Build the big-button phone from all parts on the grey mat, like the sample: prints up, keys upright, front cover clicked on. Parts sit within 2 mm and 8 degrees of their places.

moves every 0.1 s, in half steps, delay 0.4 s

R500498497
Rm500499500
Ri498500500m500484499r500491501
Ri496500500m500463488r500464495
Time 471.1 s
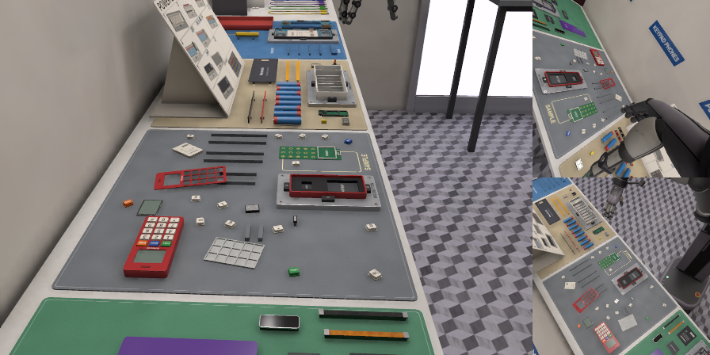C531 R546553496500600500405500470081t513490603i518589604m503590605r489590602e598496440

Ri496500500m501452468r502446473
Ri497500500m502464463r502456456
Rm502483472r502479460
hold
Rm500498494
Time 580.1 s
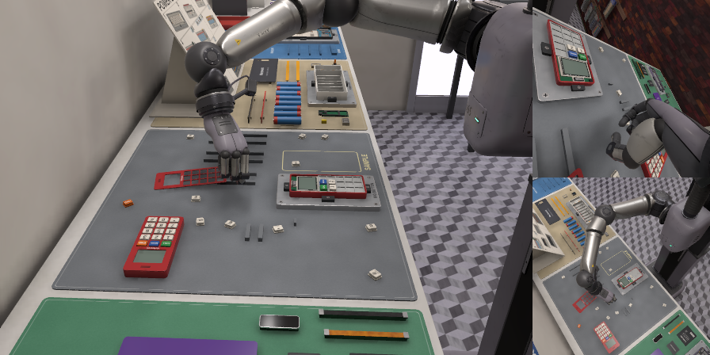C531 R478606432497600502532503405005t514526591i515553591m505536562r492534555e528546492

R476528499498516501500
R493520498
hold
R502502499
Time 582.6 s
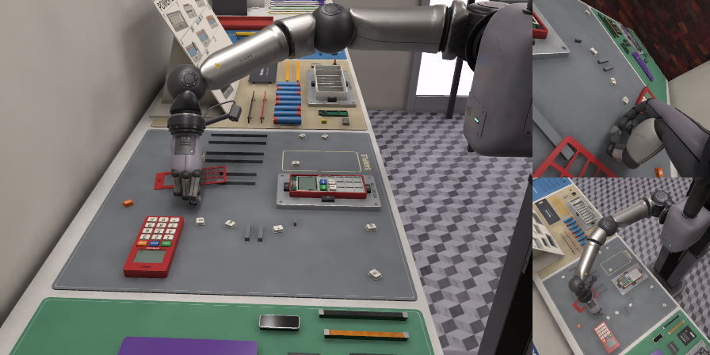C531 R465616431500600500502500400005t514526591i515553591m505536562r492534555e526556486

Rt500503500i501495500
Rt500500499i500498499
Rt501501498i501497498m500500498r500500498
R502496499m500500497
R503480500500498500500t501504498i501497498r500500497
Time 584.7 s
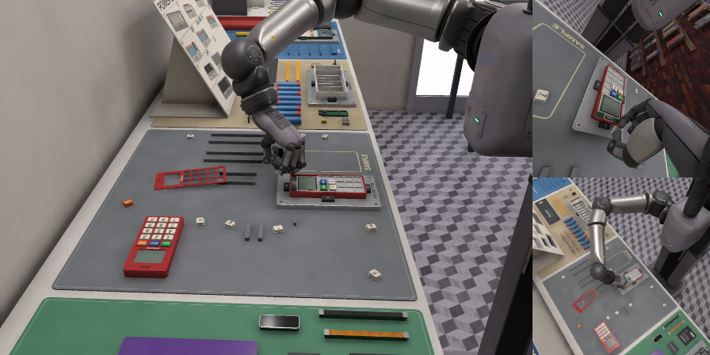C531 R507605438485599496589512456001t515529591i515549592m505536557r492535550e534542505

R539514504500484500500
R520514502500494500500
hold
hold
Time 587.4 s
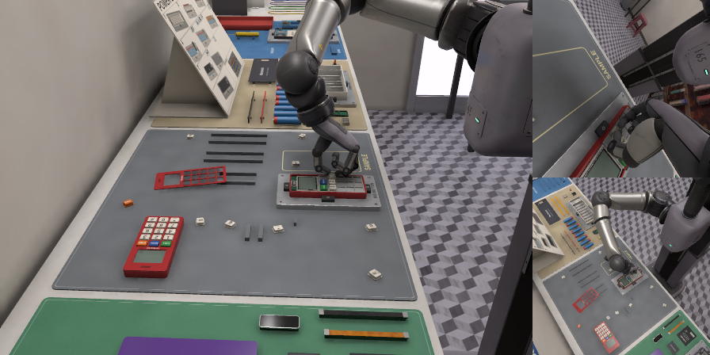C531 R525610442484598486599516495001t515529591i515549592m505536557r492535550e537543510

Rt500498500i500503500m500500501
Rt500497500
Rt500498500i499503500m500500502r500500502
Rm500500503r500499503
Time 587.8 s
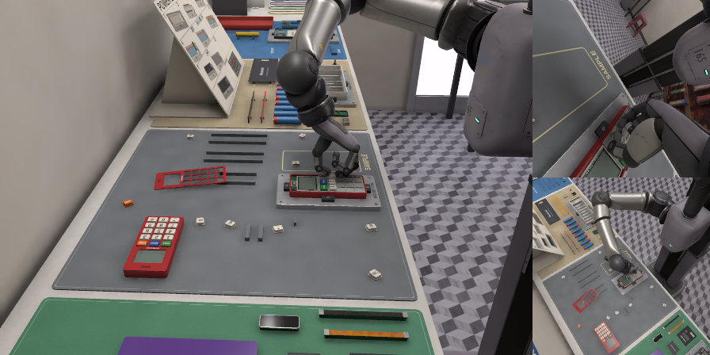C531 R526611442484598486599516495001t514529591i515549592m505536557r492535550e537543510

Ri500501500m500500504r500499504
Rm500500502
R502498499t500501499m500500502r500500502
R502496499
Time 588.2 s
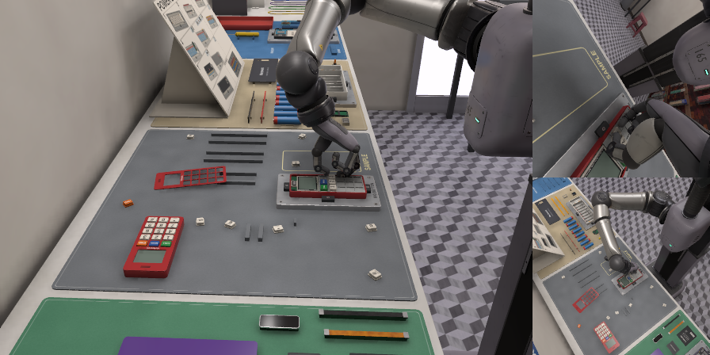C531 R526611442484598486599516495005t514526591i515552592m505536558r492535551e537543510

R502482506502502499500r500500501
R502470519502504499500
R502468547502512496500
R502478580505520493500
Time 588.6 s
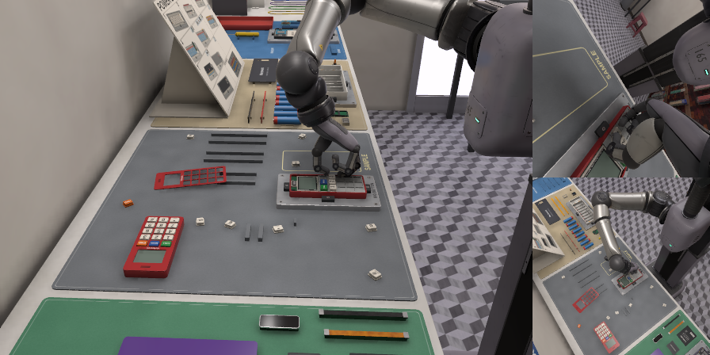C531 R526611442484598486599516495005t514526591i515553592m505536562r492534555e537543510

R503488610507530489500
R504494627510536487500
R502496634509542485500
R503500636509544483500e583524572
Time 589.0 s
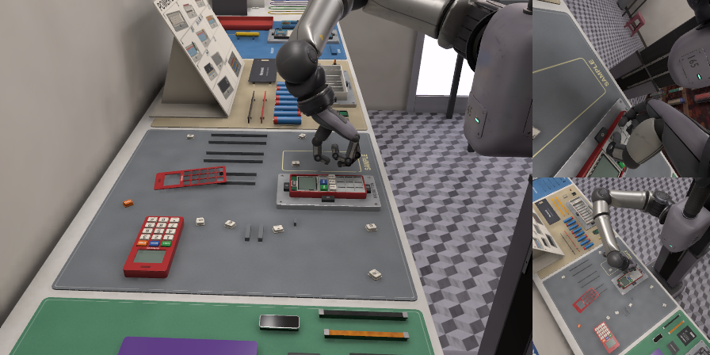C531 R526606449485598488598514490005t514527590i515553592m505536562r492534555e541541516

R504500627508542484500e579528560
R504502617506536485500
R503510597504528489500
R501518576504520492500
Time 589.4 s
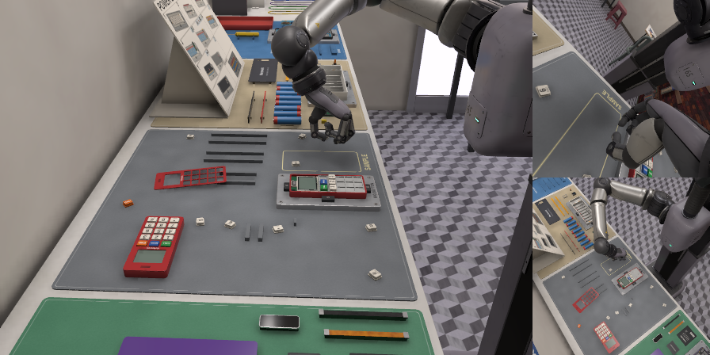C531 R526605472491600495594507468005t514527590i515553592m505536562r492534555e555543530

R502528547503512495500
R500530523
R501522507502502499500
R500510500
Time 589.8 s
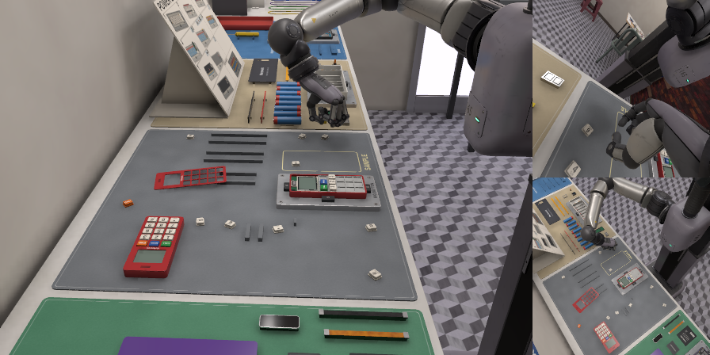C531 R527607490498600499587501451005t514527590i515553592m505536562r492534555e566547537

hold
hold
hold
hold
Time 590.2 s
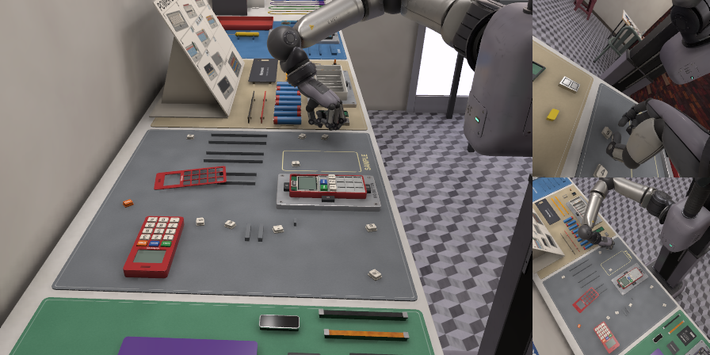C531 R527611493500600500586500448005t514527590i515553592m505536562r492534555e566548538

hold
R503510500
R504522502500498500500
R504528502
R503524500
R502514499
hold
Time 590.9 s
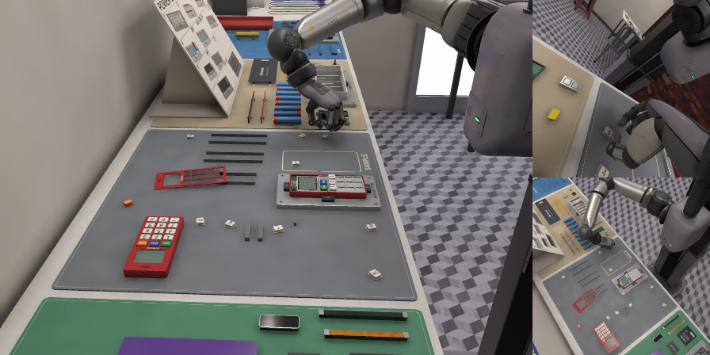C531 R527612493500600500586500448005t514527590i515553592m505536562r492534555e566548538

hold
hold
Rt500503500i500495499
Rt500504500
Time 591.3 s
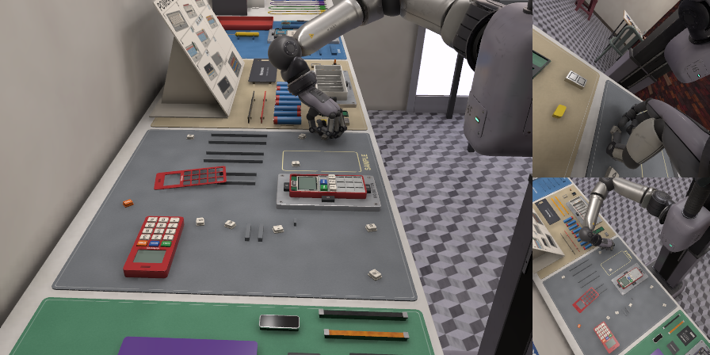C531 R527616494500600500586500449005t514527590i515553592m505536562r492534555e566549538

Ri500495500
Rt500500501i500497500
Rt500500499i500498499r500500499
Rt501501498i501498498m500500498r500500498
R499498498t501504498i501497498m500500497
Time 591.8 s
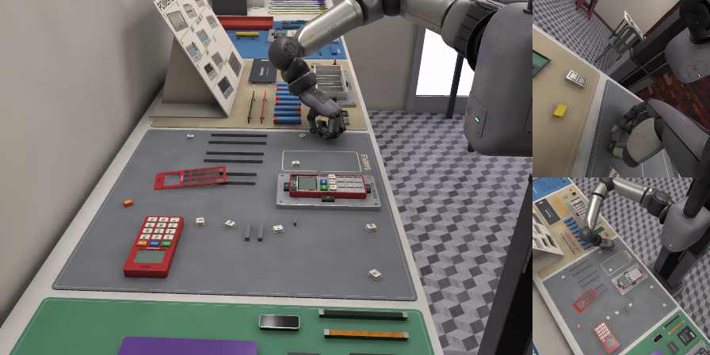C531 R528616494500600500586500449001t514529591i515549592m505536562r492534555e566549538

R500480497r500500497
R501460492501496502500t500504499m500500497
R502444468501490504500r500500498
R503440436499482508500m500500498r500501498
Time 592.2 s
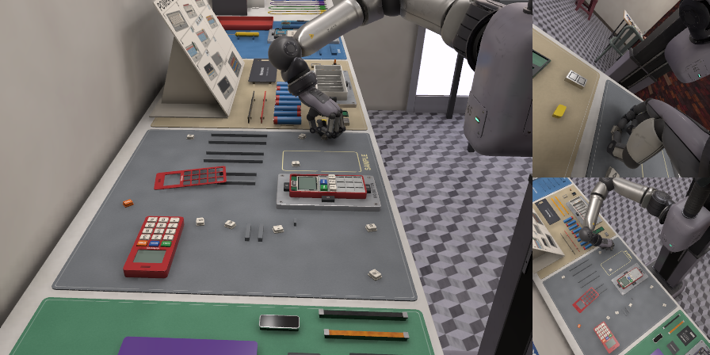C531 R527616494500600500586500449001t515528590i516548591m505536561r492534554e566549538

R505456397496474511500m500501498
R505476368496466514500
R506492354494462515500e415482442
R507498351494460515500
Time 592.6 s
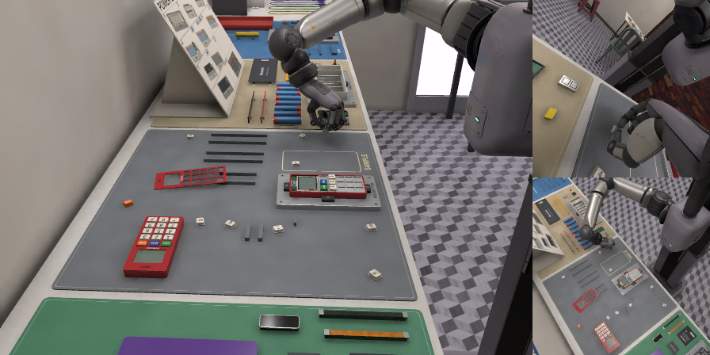C531 R528608490497600500588502453001t515529591i516548592m505536558r492534551e565547537

R507500359493464513500
R506500370492468512500
R505502388492476509500
R505504407493482508500
